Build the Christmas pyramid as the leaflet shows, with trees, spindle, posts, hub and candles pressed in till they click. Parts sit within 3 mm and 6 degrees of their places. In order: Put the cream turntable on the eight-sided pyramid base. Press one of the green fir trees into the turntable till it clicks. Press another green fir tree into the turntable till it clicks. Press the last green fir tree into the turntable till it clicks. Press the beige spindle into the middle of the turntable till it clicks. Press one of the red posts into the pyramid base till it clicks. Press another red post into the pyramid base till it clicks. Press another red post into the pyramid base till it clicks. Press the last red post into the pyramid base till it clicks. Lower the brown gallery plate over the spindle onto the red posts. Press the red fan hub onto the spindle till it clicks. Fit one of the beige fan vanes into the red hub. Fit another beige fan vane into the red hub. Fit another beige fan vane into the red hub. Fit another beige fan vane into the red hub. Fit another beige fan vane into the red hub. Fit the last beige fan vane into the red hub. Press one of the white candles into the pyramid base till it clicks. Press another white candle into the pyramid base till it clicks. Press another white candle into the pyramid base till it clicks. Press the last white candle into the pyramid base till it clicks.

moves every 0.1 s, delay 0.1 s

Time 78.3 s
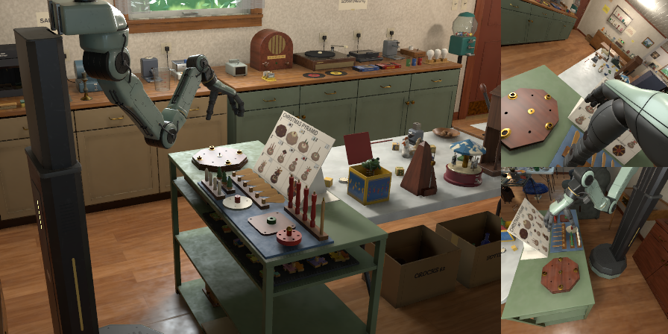C522 R472676816500600500585500552115t519487648i527625649m505626650r484626645e419671735

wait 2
Ri501500500m501500500r500488501
Ri502500500m502500500r500451492
Ri503500500m502500500r502430465
Rm502500500r503440438
Rr504472444
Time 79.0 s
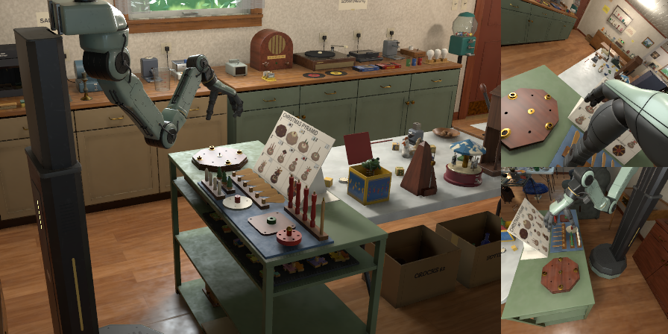C522 R472676816500600500585500552115t519487648i529625649m507626650r483577636e419671735

Rr501494469
hold
Ri500499500
R501502497500499500500t500504501i500494501m500496500
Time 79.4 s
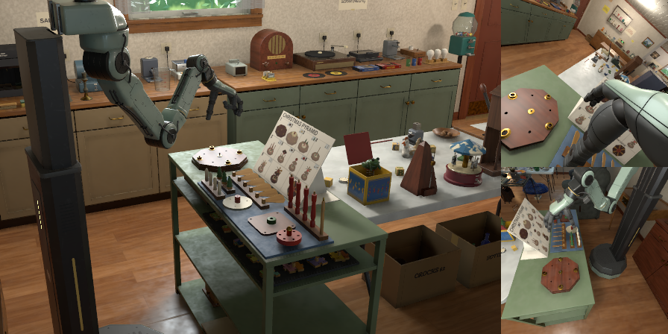C522 R472676816500600500585500552115t519487647i530625649m508626650r487548581e419671735

R502504491500497500500t500507501i500491501m500493500
R505511481500494500500t500510501i500489500m500490500
R508520470500489500500t500510500i500489500m500489500
R510526461501486500500t500510500i500490500m500489500
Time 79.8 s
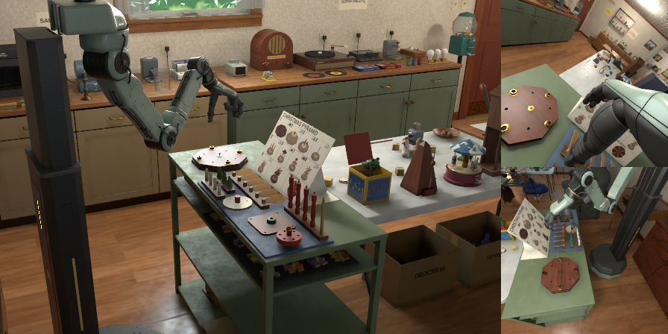C522 R473678812500600500583500556104t520494649i530615650m508619650r486548580e419674731

R511528456501485500500t500510500i500490500m500489500
R511529454501484499500t500511500i500489500m500489500
R511528454501483499500t500511500i500489500m500489500
R511526453500482500500t500511500i500489500m500489500
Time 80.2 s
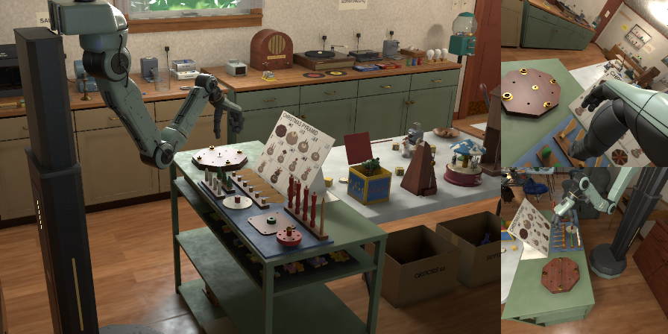C522 R478691794501600501568498574077t520507649i530602650m508605650r486548580e418684713

R511524452500482500500t500510500i500489500m500489500
R510522452501482500500t500510500i500490500m500489500
R509521452501481500500t500509500i500495500m500494500
R509523453500481500500t500508500i500496500m500495500
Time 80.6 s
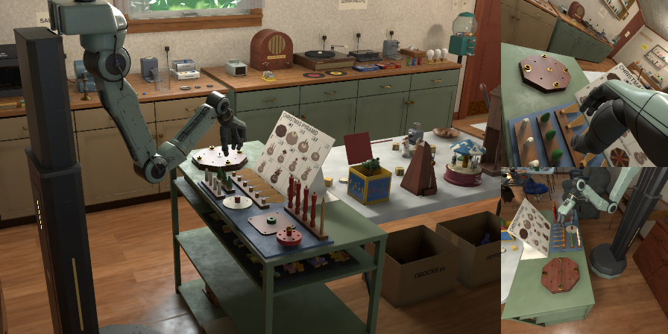C522 R483700776502600503548497588053t520518649i530589650m508593650r486548580e416689697

R509526454500482500500t500503500m500496500
R508530455500483500500t500503500
R508533457500483500500t500507499i500496499m500496499r500500498
R508533462500485500500t500501500i501500500m500499500r500500499
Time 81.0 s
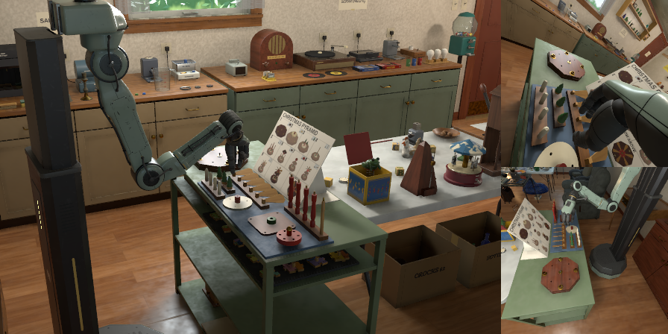C522 R487713753501600505518495598039t520526649i530584650m508585650r486548580e414691688

R507530468500488500500
R504523478499492500500t500498500r500500501
R502515489499496500500i500501500m500501500
R501508496
